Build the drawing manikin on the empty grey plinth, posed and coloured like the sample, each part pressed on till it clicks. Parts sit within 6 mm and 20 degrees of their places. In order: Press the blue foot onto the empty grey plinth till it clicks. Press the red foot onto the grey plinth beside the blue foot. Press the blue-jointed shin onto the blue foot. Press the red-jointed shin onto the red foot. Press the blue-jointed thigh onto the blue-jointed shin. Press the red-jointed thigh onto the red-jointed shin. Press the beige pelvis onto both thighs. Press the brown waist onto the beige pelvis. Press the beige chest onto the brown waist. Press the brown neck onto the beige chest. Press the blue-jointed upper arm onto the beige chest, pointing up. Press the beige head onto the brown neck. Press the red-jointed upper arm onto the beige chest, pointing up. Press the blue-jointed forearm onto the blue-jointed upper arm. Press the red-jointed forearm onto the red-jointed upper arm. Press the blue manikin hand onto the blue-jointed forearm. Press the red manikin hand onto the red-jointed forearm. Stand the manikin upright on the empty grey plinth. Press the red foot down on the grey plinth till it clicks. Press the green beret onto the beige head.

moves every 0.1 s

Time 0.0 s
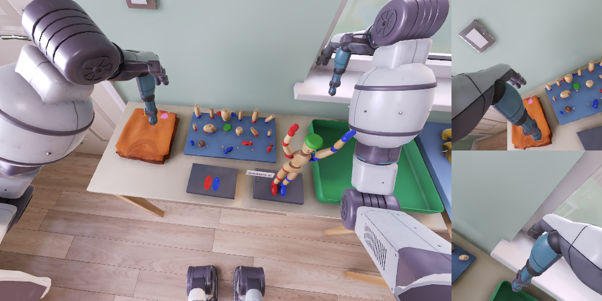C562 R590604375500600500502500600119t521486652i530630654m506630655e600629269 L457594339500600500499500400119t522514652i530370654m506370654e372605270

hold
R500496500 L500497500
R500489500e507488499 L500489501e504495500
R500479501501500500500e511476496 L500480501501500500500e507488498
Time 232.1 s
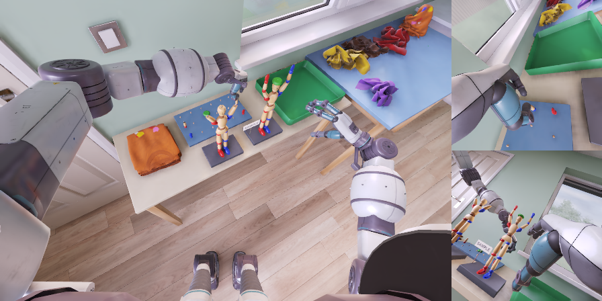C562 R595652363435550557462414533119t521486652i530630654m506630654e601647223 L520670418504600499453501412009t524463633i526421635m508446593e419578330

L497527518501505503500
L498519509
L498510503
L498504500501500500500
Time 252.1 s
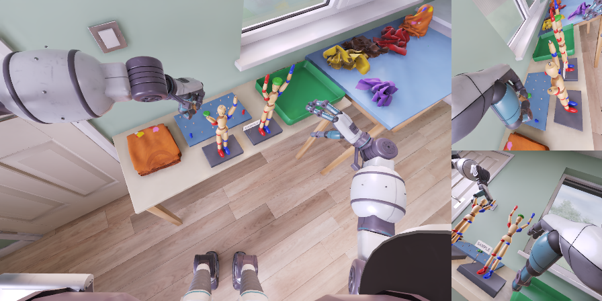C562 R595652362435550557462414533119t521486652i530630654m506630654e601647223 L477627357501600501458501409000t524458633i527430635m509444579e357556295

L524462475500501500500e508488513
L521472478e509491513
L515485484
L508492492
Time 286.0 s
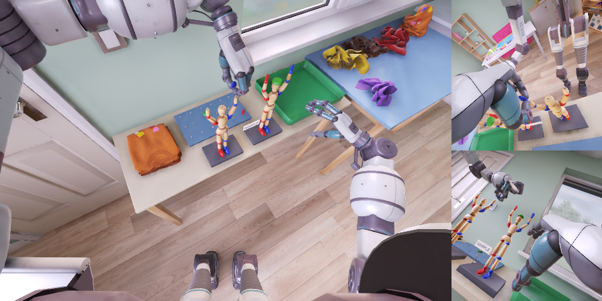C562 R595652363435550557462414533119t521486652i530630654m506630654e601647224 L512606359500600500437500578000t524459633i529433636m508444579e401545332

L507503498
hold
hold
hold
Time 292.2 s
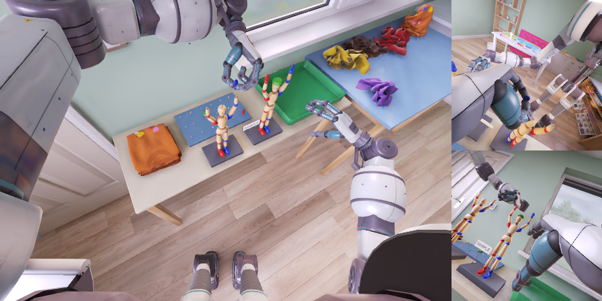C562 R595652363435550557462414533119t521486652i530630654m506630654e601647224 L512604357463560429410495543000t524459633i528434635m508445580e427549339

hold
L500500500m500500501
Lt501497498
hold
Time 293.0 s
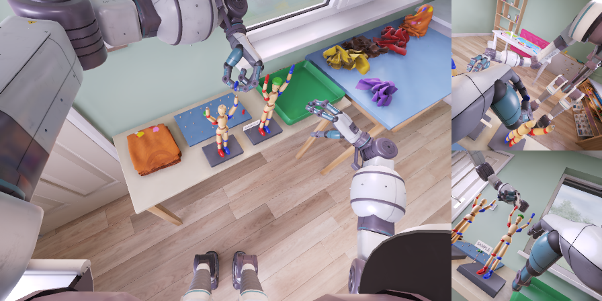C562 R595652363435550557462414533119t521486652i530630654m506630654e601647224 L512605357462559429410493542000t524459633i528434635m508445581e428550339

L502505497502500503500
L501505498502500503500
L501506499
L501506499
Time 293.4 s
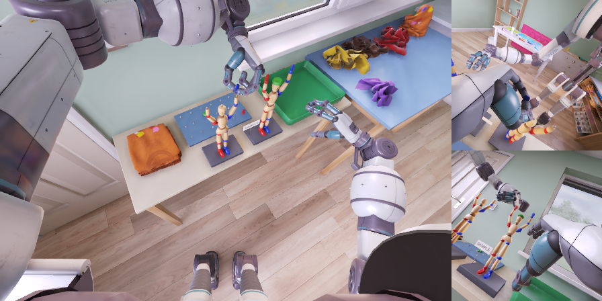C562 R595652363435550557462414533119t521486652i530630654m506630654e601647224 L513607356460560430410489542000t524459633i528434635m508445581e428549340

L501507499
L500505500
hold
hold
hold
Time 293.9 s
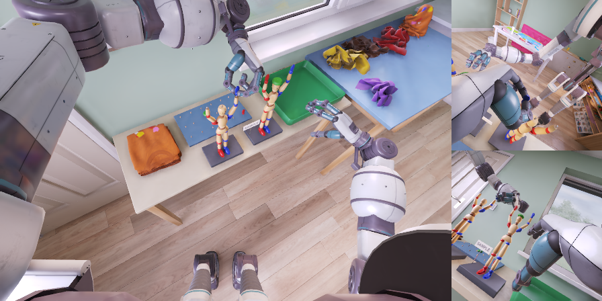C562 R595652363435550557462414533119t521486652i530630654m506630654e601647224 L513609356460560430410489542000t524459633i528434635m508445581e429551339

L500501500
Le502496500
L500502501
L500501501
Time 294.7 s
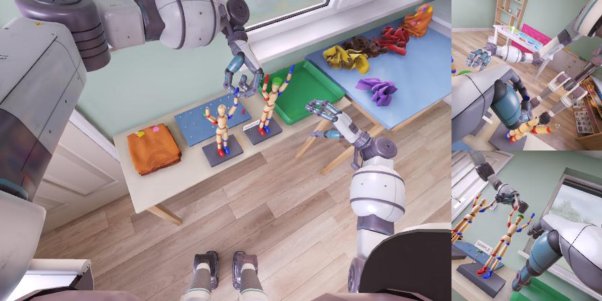C562 R595652363435550557462414533119t521486652i530630654m506630654e601647224 L513611356460560430410489542000t524459633i528434635m508445581e430551340

L500505500
L500505500
L500504500
Lt501496499i500503498
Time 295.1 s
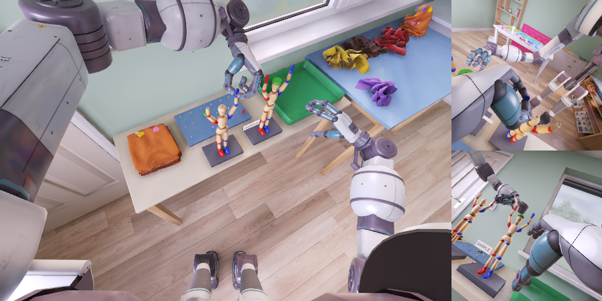C562 R595652363435550557462414533119t521486652i530630654m506630654e601647224 L513612357460560430410489542000t524459633i528434635m508445581e430552340

Li500504498m500500499
Lt501495499i500505498
Lt501494498m500499498
Lt501492497i501507496m500500499
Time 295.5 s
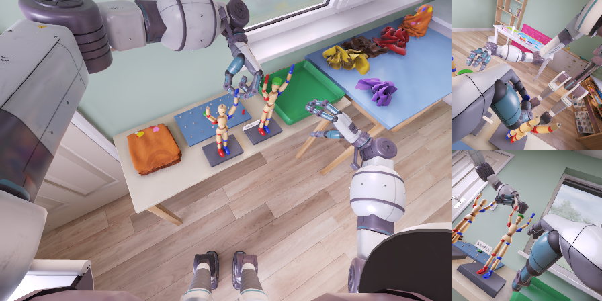C562 R595652363435550557462414533119t521486652i530630654m506630654e601647224 L513612357460560430410489542000t525459633i528434635m508444579e430552340

Lt502487494i503512493
Lt502485493i503514492
Lt502485494
L500502500
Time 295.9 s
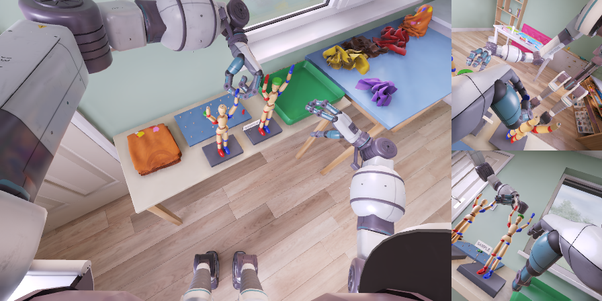C562 R595652363435550557462414533119t521486652i530630654m506630654e601647224 L513612357460560430410489542000t525457632i528435635m508445579e430552340

L500504500
L501506500m500499499
L501507501500500501500
L501508501
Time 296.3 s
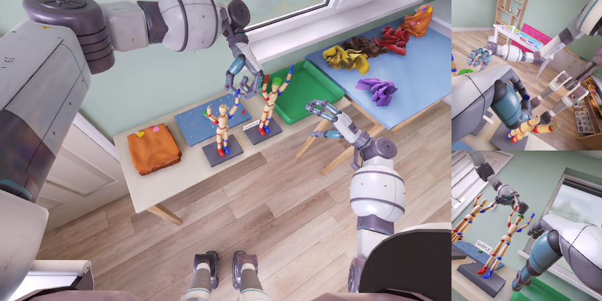C562 R595652363435550557462414533119t521486652i530630654m506630654e601647224 L514613357460560430410489542000t525457632i528435635m508444578e431552340

L501508501
L501509500
L500510500
L499510500
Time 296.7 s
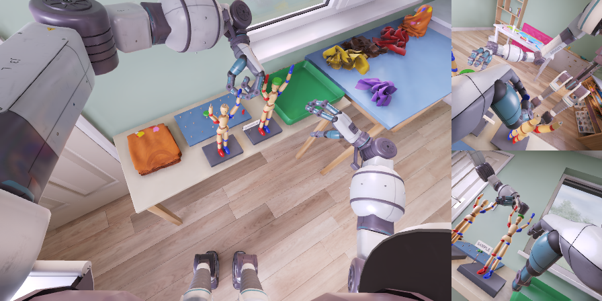C562 R595652363435550557462414533119t521486652i530630654m506630654e601647224 L515614358460560431410489542000t525457632i528435634m508444578e433553340

L497508499
R500500501 L499500501500500500500
hold
hold
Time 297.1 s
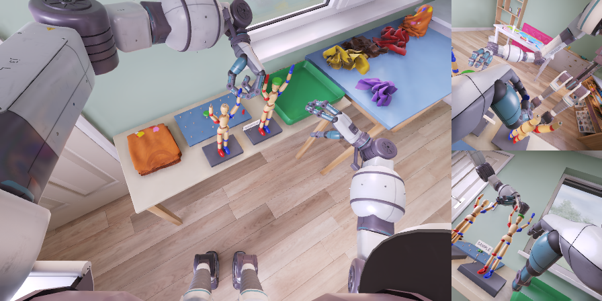C562 R595652363435550557462414533119t521486652i530630654m506630654e601647224 L515613358460560431410489542000t525457632i528435635m508444578e433553340

L499503500
hold
hold
hold
L498502499t501488495i502511494
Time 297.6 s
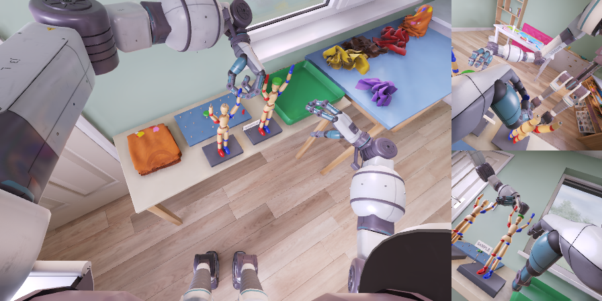C562 R595652363435550557462414533119t521486652i530630654m506630654e601647224 L515613358460560431410489542000t525457632i528435635m508444578e433553340

L496502498t501496498i501504498
L495501498t500501500i500499500
L496501498
L497501498
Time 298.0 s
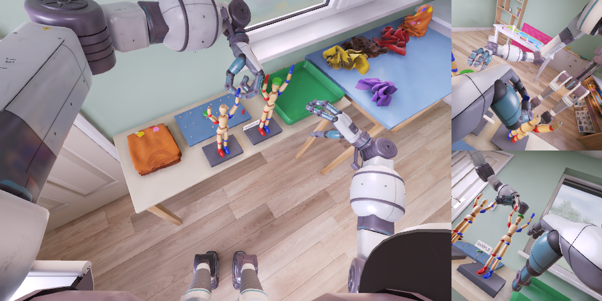C562 R595652363435550557462414533119t521486652i530630654m506630654e601647224 L514613357460560431410489542000t525459632i528433635m508444578e431553340

Lt500501500i500499500
Lt500503500i499497500
R500501500 L500502500t500507501i499491500m500501504
Lt500509502i498487500m500502509
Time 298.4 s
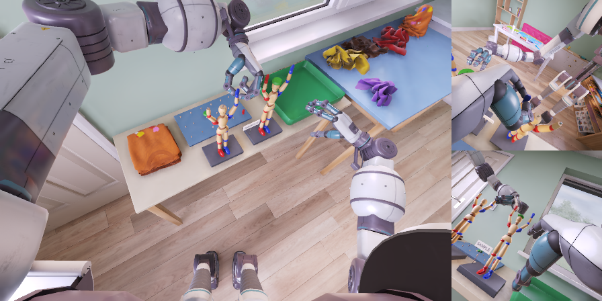C562 R595652363435550557462414533119t521486652i530630654m506630654e601647224 L513613357460560431410489542004t525462632i527430635m508444578e431553340

Lt500505500i499491500m500502509
Lt499500500i499497501m500500508
Lt500497499m500500506
Lt500496500i500501500
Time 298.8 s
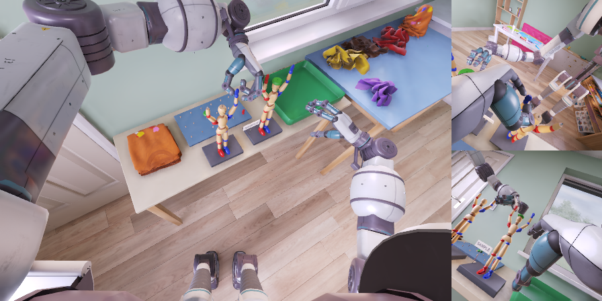C562 R595652363435550557462414533119t521486652i530630654m506630654e601647224 L513613357460560431410489542013t524467633i526420636m508446590e431553340

Lt500497500m500500502
hold
hold
L502497504t500503500i500497500
L504494508
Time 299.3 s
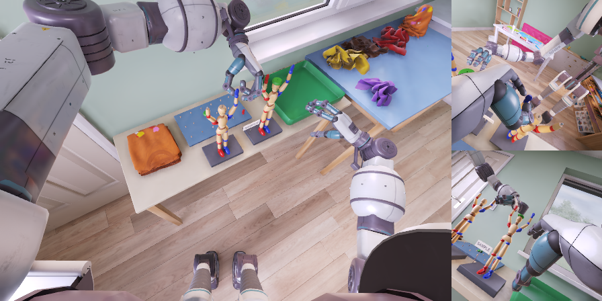C562 R595652363435550557462414533119t521486652i530630654m506630654e601647224 L514613357460560431410489542011t524464633i526420635m508446592e431553340

L506490511
L505491511501499500500
L500500512504497498500e498495500
L494512513507495496500e487498498
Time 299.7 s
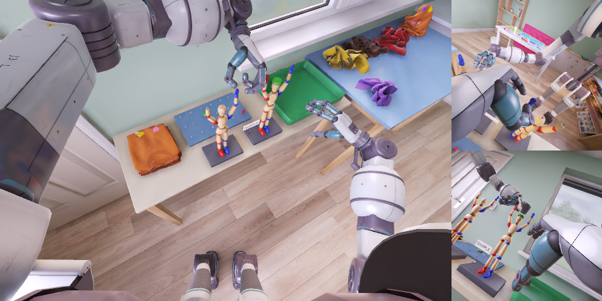C562 R595652363435550557462414533119t521486652i530630654m506630654e601647224 L515610362462562431409489540014t524466633i526418635m508446592e434551340

R499500500 L489526516511492494500e478504495
L489535519513489493500e473509493
L492539521515488493500e474511493
L496541522515488494500e477513493
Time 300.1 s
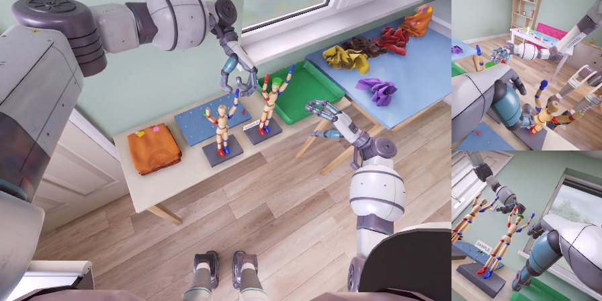C562 R595652363435550557462413533119t521486652i530630654m506630654e601647224 L513621369474573437404491528014t524466633i526418635m508446592e425554338

L500541524516488495500e481514493
L504540525516487496500e484514493
L507540525516487496500e488515494
L510541526516487496500e491515495
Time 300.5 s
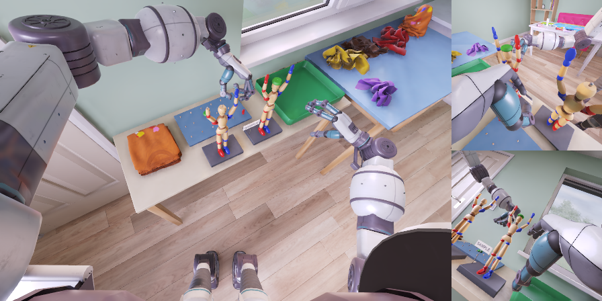C562 R595652363435550557462414533119t521486652i530630654m506630654e601647224 L514641381490587452401493507014t524466633i526418635m508446592e420560336

L512540526516487497500e494514495
L513539527516486498500e497514496
L514538526516486499500e500513496
L514539526516486500500e503513497
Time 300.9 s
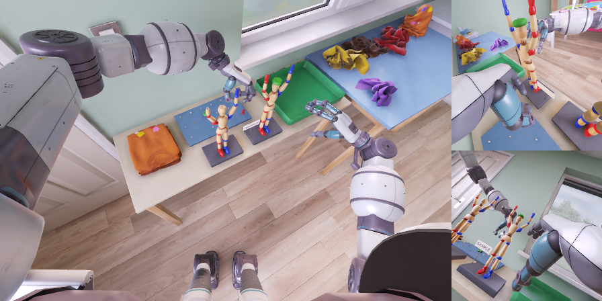C562 R595652363435550557462414533119t521486652i530630654m506630654e601647224 L519655391499595468401496490014t524466633i526418635m508446592e420566334

L514539526516487500500e506511499
L514540526516487501500
L512538525516487501500
L511534522514488502500
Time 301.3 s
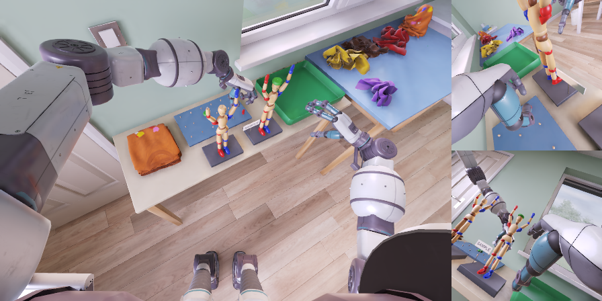C562 R595652363435550557462414533119t521486652i530630654m506630654e601647224 L525673403502599490405499469014t524466633i526418635m508446592e424570334

L508527515511491501500
L506519508507495501500
L502510504
hold
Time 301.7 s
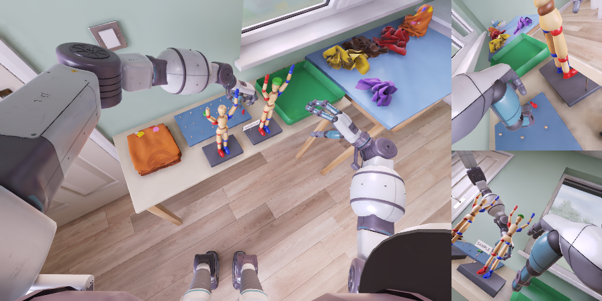C562 R595652363435550557462414533119t521486652i530630654m506630654e601647224 L527681408501600500408500461014t524466633i526418635m508446592e429573335

hold
hold
hold
L501504499t500499500e503499500
L502508498t500496499i500504499m500500499
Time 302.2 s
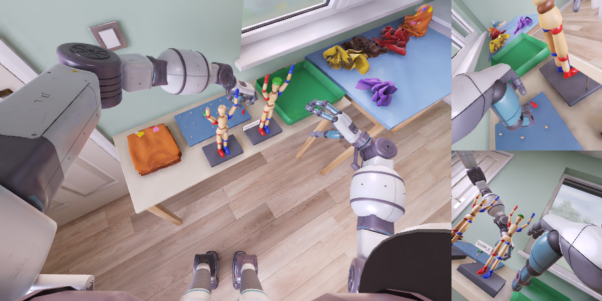C562 R595652363435550557462414533119t521486652i530630654m506630654e601647224 L527682409501600500408501461014t524466633i526418635m508446592e429573335

L502515498500501500500t500499500i500501500m500500501
L502520498t500498499i500502499m500500501
L501521499t500493498i501507498m500500497
L501517501t500501500i500500501m500499500
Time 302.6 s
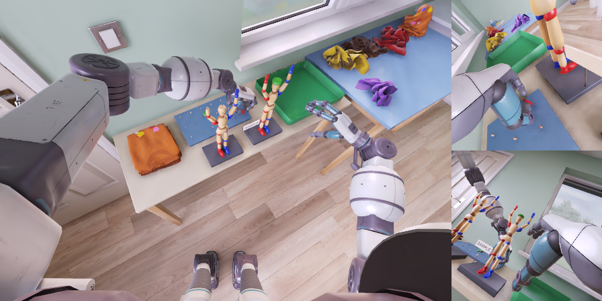C562 R595652363435550557462414533119t521486652i530630654m506630654e601647224 L528689408501600500408501462008t524462632i526422634m508446592e432579333

L500514501t500498500i500503500m500500499
L500511499t500503502i500496501m500500502
L500506500i500498500
L500504500
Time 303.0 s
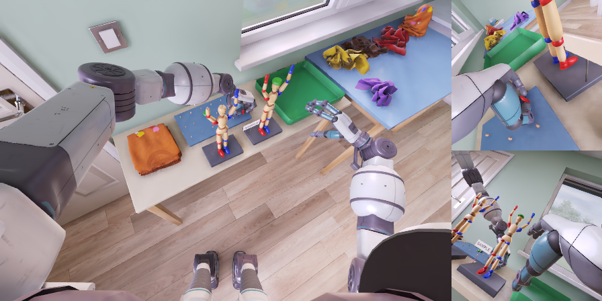C562 R595652363435550557462414533119t521486652i530630654m506630654e601647224 L528693408501600500408501462009t524463633i526421635m508446593e433582332

Lt500501500
hold
hold
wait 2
L500501500
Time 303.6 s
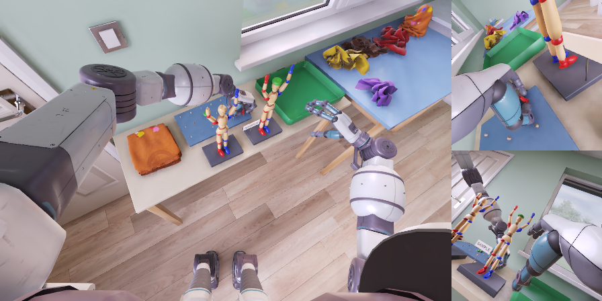C562 R595652363435550557462414533119t521486652i530630654m506630654e601647224 L528694408501600500408501462010t524464633i526420635m508446593e434583332

hold
L500502500
L500502500
L500500500i499499501
hold
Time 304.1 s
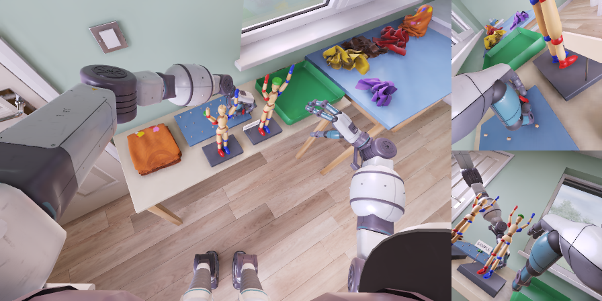C562 R595652363435550557462414533119t521486652i530630654m506630654e601647224 L528694408501600500408501462010t524464633i526421635m508446593e434583332

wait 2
Li499498501
hold
Lt500499500i500499501
Lt500496500i500504500
Lt500495500i501505500
Li501505500
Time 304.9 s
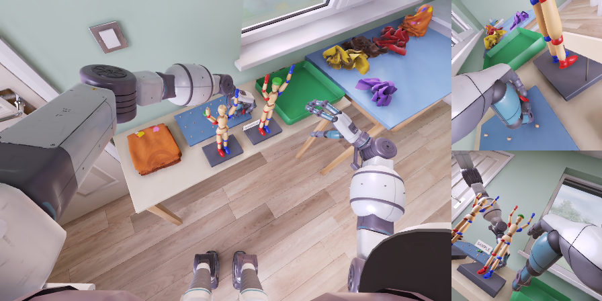C562 R595652363435550557462414533119t521486652i530630654m506630654e601647224 L528694408501600500408501462005t524460633i527424635m508446593e434583332

Lt500501500i501505500
Lt500503500i500504501
Li500504501
Li500505500
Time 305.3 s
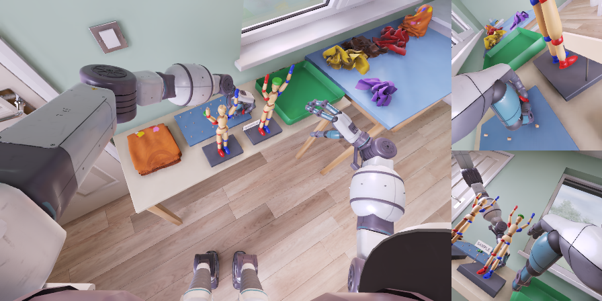C562 R595652363435550557462414533119t521486652i530630654m506630654e601647224 L528694408501600500408501462005t524462633i527429636m508446593e434583332

Li501505500
Lt500498500i500502500
Lt500495499i500501499m500500499
Lt500494498i500502498m500501496
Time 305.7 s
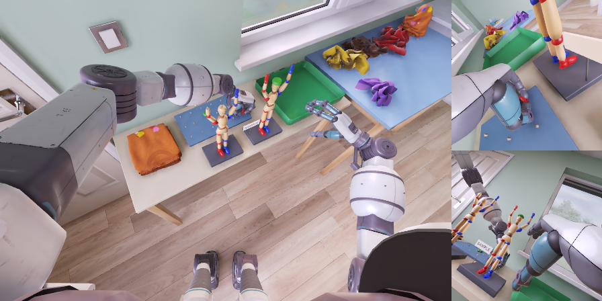C562 R595652363435550557462414533119t521486652i530630654m506630654e601647224 L528694408501600500408501462002t524461633i527432635m509446592e434583332

hold
Li501503499m500500496
Lt501497499m500500496
L500501500m500500496
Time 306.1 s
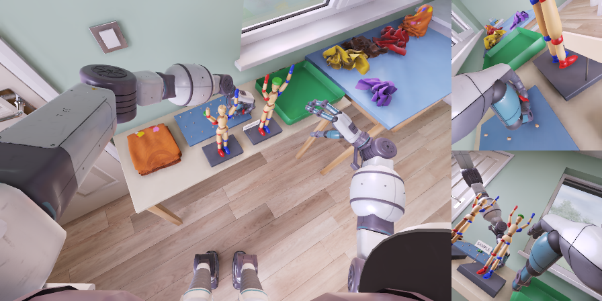C562 R595652363435550557462414533119t521486652i530630654m506630654e601647224 L528694408501600500408501462000t524459633i528432635m509446587e434583332

Lm500500496
hold
Li500503499m500499497
hold
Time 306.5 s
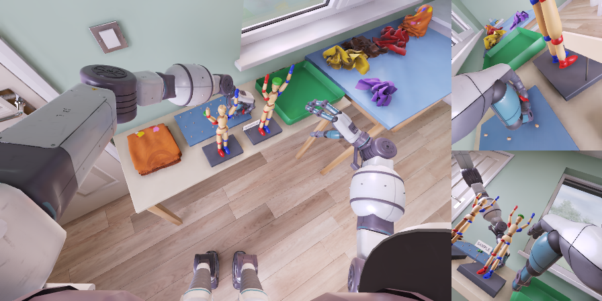C562 R595652363435550557462414533119t521486652i530630654m506630654e601647224 L528694408501600500408501462000t524460633i528432635m509446583e434583332

hold
L500496500t500496499i500504498
L499489500t501493498i501506497m500499499
L497478498i502507496m500499498
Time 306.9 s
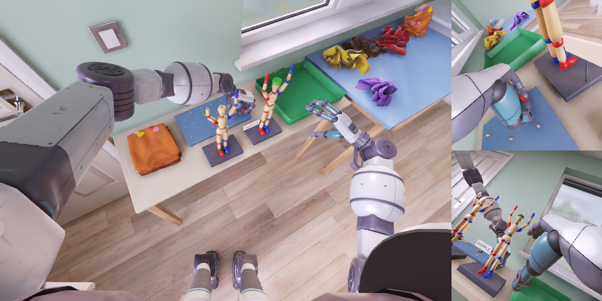C562 R595652363435550557462414533119t521486652i530630654m506630654e601647224 L527691408501600500408501462000t524459633i527432635m509445581e433582332

L494468494500501500500t501492497i502508496
L489459488500502500500m500500498e470463506
L484454482e464457505
L480452479499502500500e461455501
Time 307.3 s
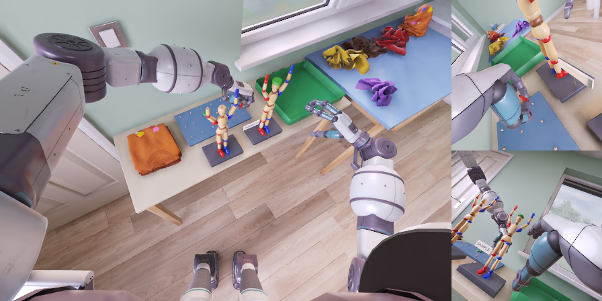C562 R595652363435550557462413533119t521486652i530630654m506630654e601647224 L524677404500600501407501463000t524458633i528432635m509444579e421568335

L479453477499502500500e461459498
L479453476499502500500e462460495
L478454475e463461492
L478454475e464461490
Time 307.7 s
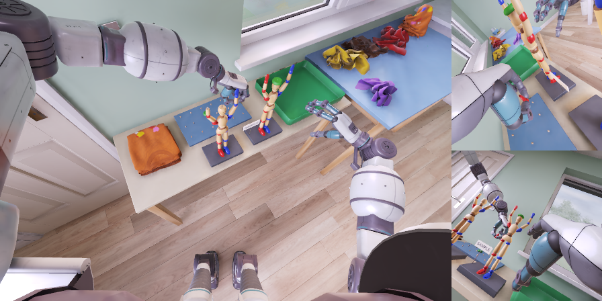C562 R595652363435550557462413533119t521486652i530630654m506630654e601647224 L514655393501600502406501465000t524458633i528432635m509444579e406550333

L478455474e466463487
L478456473e466465485
L478454473499500500500e467464482
L478457471498499500500e467467481
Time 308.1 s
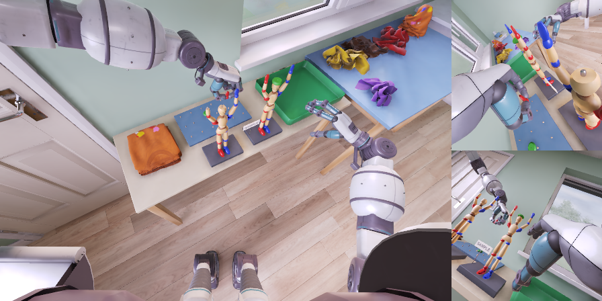C562 R595652363435550557462413533119t521486652i530630654m506630654e601647224 L506640384501600502406502465000t524458633i528432635m509444579e392535327

L479458469e468469479
L480459467499499500500e468472476
L481459465499499500500e469473474
L482462462e470476473
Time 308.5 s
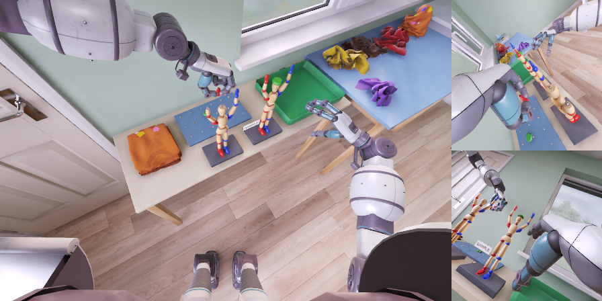C562 R595652363435550557462413533119t521486652i530630654m506630654e601647224 L497621369502600502407502463000t524458633i528432635m509444579e379522318

L482467459e471481473
L485470460e473484473
L487476463e477488475
L491485472e484492482
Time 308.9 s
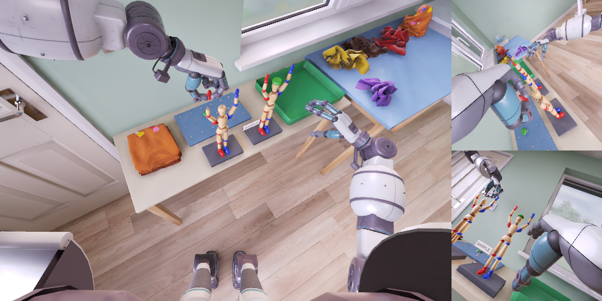C562 R595652363435550557462413533119t521486652i530630654m506630654e601647224 L492610355502600502407502463000t524458633i528432635m509444579e368516307

L495493482
L498498492
hold
hold
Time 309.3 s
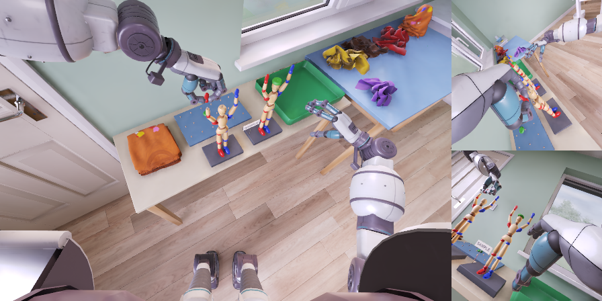C562 R595652363435550557462414533119t521486652i530630654m506630654e601647224 L490608350501600501407502463000t524458633i528432635m509444579e365515304

hold
hold
L500500499
L500501498501501499500t502493498
L500501496502501498500
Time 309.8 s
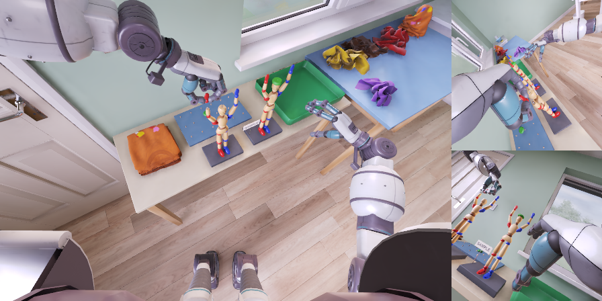C562 R595652363435550557462414533119t521486652i530630654m506630654e601647224 L490608350502600501407502464000t524458633i528432635m509444579e365515304

L500501495503501497500
L500501494503501496500
L500502494503502495500
L500503495503502495500
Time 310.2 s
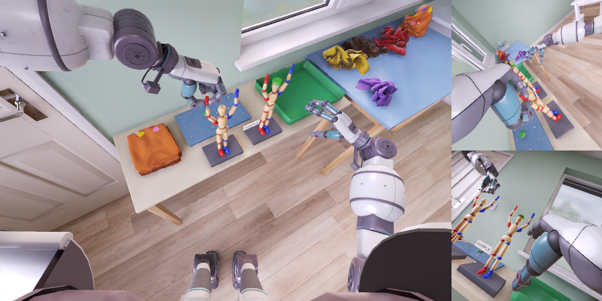C562 R595652363435550557462414533119t521486652i530630654m506630654e601647224 L490609347507600505406508466000t525458633i528432635m509444579e362518301

L500504497
L500504499
L500503500
L500503501
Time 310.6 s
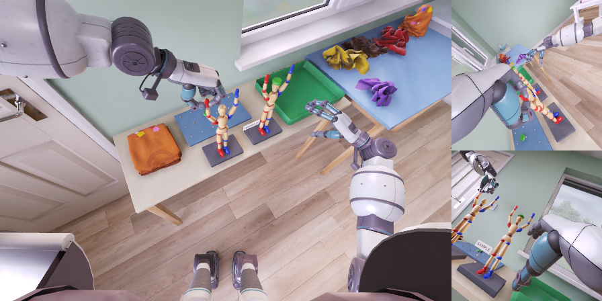C562 R595652363435550557462414533119t521486652i530630654m506630654e601647224 L491610347510599507406511467000t525458633i528432635m509444579e360520300

L500503500
L500504500
L500504500
L500505500
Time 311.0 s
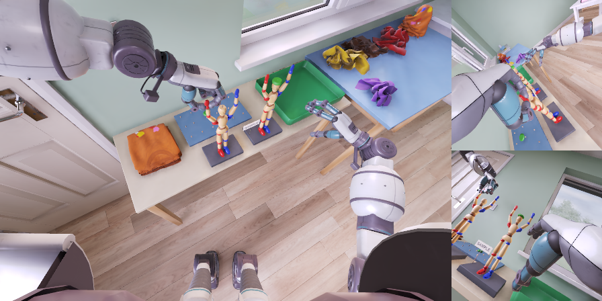C562 R595652363435550557462414533119t521486652i530630654m506630654e601647224 L491612347510599506406511467000t525458633i528432635m509444579e361521300

L500505500
L500505500
hold
hold
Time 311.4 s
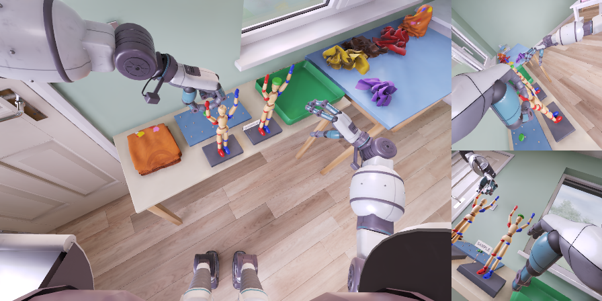C562 R595652363435550557462414533119t521486652i530630654m506630654e601647224 L491613347510599507406511467000t525458633i528432635m509444579e361521301

hold
Lt502489496i501512493m500500501
Lt502485494i502515491
hold
